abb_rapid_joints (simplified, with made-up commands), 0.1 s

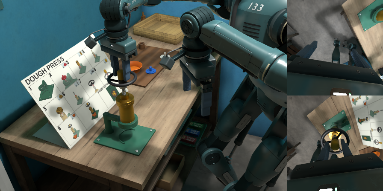R joints 99 5 -85 63 -85 99 -152, 530 8 265, 1 -1 -100, 51 -86 1, 36. L joints 99 57 -80 119 -77 103 -116, 376 225 276, 0 0 -100, 0 -100 0, 110. Torso joints 384. Base. Camera 660 873 767, -18 -81 -56, -96 27 -8
T_ROB_R: MoveAbsJ [98.6,4.6,-85.5,62.6,-85.3,98.6,-152.2], v10, fine, tool0;
T_ROB_R: g_MoveTo 36.0;
T_ROB_L: MoveAbsJ [99.4,57.2,-80.0,119.3,-76.6,102.9,-115.9], v10, fine, tool0;
T_ROB_L: g_MoveTo 110.0;
Set_torso [383.5];
Set_base [0.0,0.0,0.0];

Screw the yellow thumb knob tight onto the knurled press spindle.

T_ROB_R: MoveAbsJ [98.4,4.7,-85.1,62.7,-85.6,98.6,-164.5], v20, fine, tool0;
